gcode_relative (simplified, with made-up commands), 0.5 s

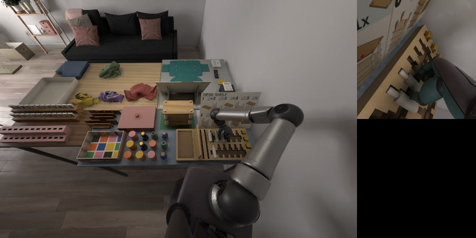R 470 10 38, -41 -7 -91, 38 -92 -10, 16, tips 15 24 124, 15 66 125, 7 45 63, -10 43 56, -22 41 51. Camera 7 180 868, 49 20 -84, 38 -92 0

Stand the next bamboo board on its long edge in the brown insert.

G91 G1 X6.8 Y10.2 Z30.1 A1.9 B-1.3 C-2.0 S15.1
M100 (thumb) 0.0 1.0 0.0
M100 (middle) 0.0 -0.6 6.8
M100 (ring) 0.4 -1.0 5.0
M100 (little) -0.3 -2.0 5.7
